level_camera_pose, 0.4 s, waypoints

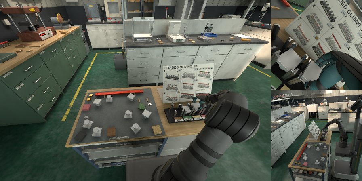R 428 546 455, 1 100 0, -9 0 100, 45, tips 13 9 105, 18 67 105, 4 67 105. Base. Camera 631, 0 67 75, 100 0 0
R607636364501600500491500600045t500500500i500500500m500500500 B500500500

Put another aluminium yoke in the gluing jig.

R607637364501600500491500600031t501518497i500490498m499495499
